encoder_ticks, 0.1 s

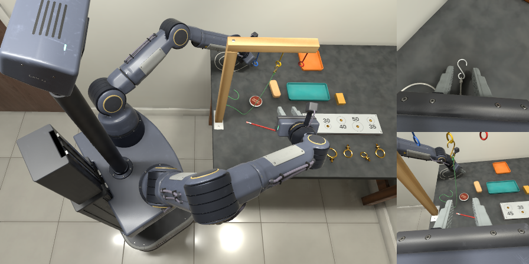R joints 35 10 21 95 39 58 87, 513 -231 356, 48 70 -53, 83 -56 1, 34. L joints 1 72 2 50 138 -24 23, 784 177 32, 61 -3 -79, -4 -100 0, 34. Torso joints 519. Base. Camera 14 -424 1103, 26 35 -90, 82 -56 2
2447,2162,2289,3127,2488,2709,3041,34,2064,2869,2076,2616,3622,1775,2304,34,519,0,0,2048

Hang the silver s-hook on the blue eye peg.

2447,2162,2289,3127,2488,2709,3040,34,2067,2892,2070,2599,3618,1784,2315,34,519,0,0,2048
